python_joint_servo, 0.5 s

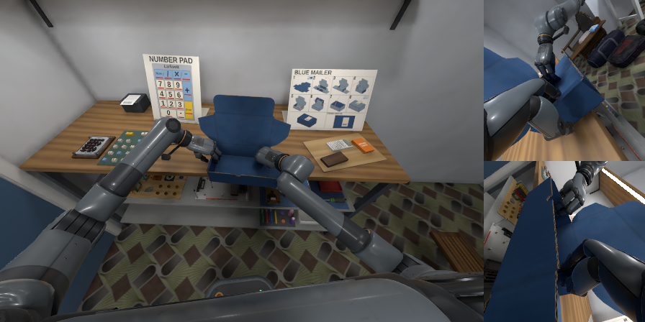R joints 4 38 -31 119 12 -42 -7, 567 -145 902, 55 -11 -83, 58 76 28, 0, tips 10 40 121, 24 51 124, 6 53 126, -14 43 56. L joints 38 35 -30 90 85 -75 -68, 589 77 911, 18 -17 -97, 18 97 -14, 24, tips 16 -24 124, 25 -65 125, 6 -66 126, -13 -42 67. Torso joints 682. Base. Head -6 49. Camera 121 -8 1434, 65 -6 -76, -10 -100 0
right.servo_j([0.074, 0.667, -0.547, 2.071, 0.207, -0.729, -0.123])
right.gripper.move(0.000)
right.move_thumb(0.010, 0.040, 0.121)
right.move_index(0.024, 0.051, 0.124)
right.move_middle(0.006, 0.053, 0.126)
right.move_ring(-0.014, 0.043, 0.056)
left.servo_j([0.656, 0.614, -0.523, 1.571, 1.488, -1.301, -1.184])
left.gripper.move(0.024)
left.move_thumb(0.016, -0.024, 0.124)
left.move_index(0.025, -0.065, 0.125)
left.move_middle(0.006, -0.066, 0.126)
left.move_ring(-0.013, -0.042, 0.067)
torso.move(0.682)
base.move(0.000, 0.000, 0.000)
head.move(-0.100, 0.862)

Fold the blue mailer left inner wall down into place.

right.servo_j([0.083, 0.661, -0.558, 2.038, 0.220, -0.724, -0.127])
right.move_thumb(0.019, 0.064, 0.110)
right.move_index(0.023, 0.035, 0.117)
right.move_middle(0.006, 0.035, 0.116)
left.servo_j([0.675, 0.603, -0.542, 1.523, 1.484, -1.318, -1.193])
left.gripper.move(0.049)
left.move_thumb(0.010, 0.009, 0.122)
left.move_index(0.024, -0.058, 0.123)
left.move_middle(0.006, -0.060, 0.123)
left.move_ring(-0.013, -0.042, 0.070)
torso.move(0.681)
head.move(-0.102, 0.862)
